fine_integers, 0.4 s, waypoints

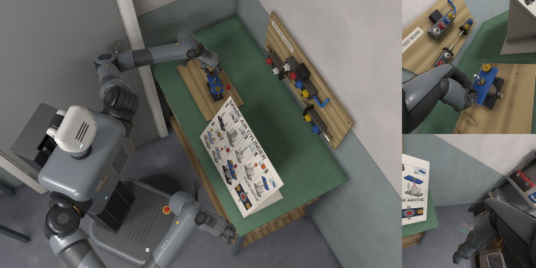R 504 -2 296, 0 0 -100, 100 0 0, 96, tips 17 -13 122, 29 106 124, 6 107 125, -18 107 121. L 186 673 114, 2 2 -100, -98 -22 -2, 7, tips 23 -37 121, 25 -61 123, 6 -59 124, -14 -43 56. Camera 621 -265 1745, -20 35 -91, 91 41 -4
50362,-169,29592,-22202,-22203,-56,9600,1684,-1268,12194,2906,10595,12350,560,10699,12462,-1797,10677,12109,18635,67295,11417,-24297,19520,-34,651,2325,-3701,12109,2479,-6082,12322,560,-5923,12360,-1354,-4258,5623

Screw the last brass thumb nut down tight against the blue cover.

50490,213,29556,-22209,-22220,2,9600,1682,-1267,12194,2905,10594,12350,560,10697,12462,-1797,10676,12109,18616,67067,10325,-25234,18588,-13,0,1822,-4293,11917,2479,-5582,12222,560,-5625,12162,-1341,-4247,5644
